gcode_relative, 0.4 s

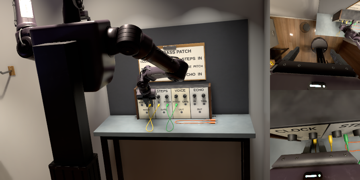R 624 -145 104, 54 0 -84, 0 -100 0, 21. L 466 173 577, 0 0 -100, 0 -100 0, 110. Base. Camera -1042 -565 640, 93 28 -24, 26 -96 -10

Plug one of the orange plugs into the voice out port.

T1 G91 G1 X-11.1 Y-0.5 Z15.8 A0.0 B0.0 C-0.5 S21.2
T2 G91 G1 X-2.1 Y0.2 Z0.8
M100 (base) -0.3 0.1 0.0
